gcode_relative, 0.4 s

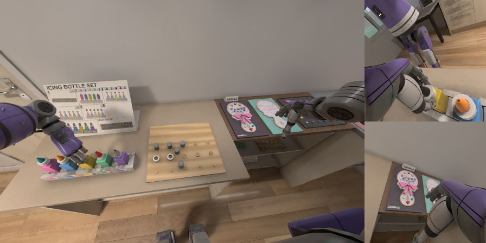R 332 -450 1062, 0 0 -100, 88 -48 0, 96, tips 15 -12 123, 21 106 124, 4 106 125, -13 107 122. L 381 382 936, 0 0 -100, 74 67 0, 27, tips 20 -24 125, 24 -68 126, 6 -65 125, -10 -43 56. Base. Camera 85 -12 1429, 65 -10 -75, -15 -99 0

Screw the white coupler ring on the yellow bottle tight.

T2 G91 G1 X0.8 Y-2.5 Z25.0 A-0.1 B-0.4 C3.1 S38.2
T2 M100 (thumb) -1.4 7.5 0.3
T2 M100 (index) 0.1 -8.4 0.2
T2 M100 (middle) -0.2 -9.6 0.3
T2 M100 (ring) 0.0 1.1 3.0
